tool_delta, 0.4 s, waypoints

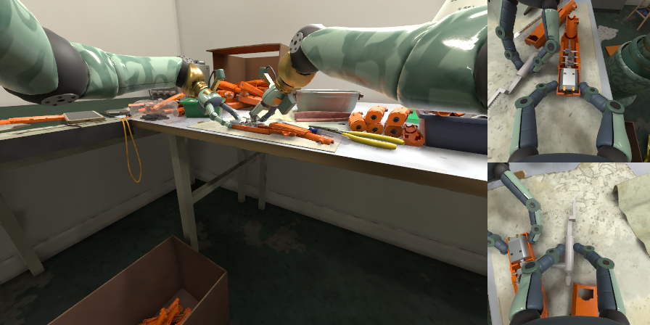R 29 84 433, -44 74 51, 76 0 64, 8, tips 0 -9 97, 0 10 97. L -22 83 407, 68 58 -45, -56 0 -83, 21, tips 0 16 96, 0 -16 96. Head 32 23. Camera 95, 0 39 92, 100 0 0

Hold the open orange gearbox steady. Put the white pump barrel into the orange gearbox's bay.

R500500500500500500492t500508496i500488494 L500500500500500500485t500488496i500518493
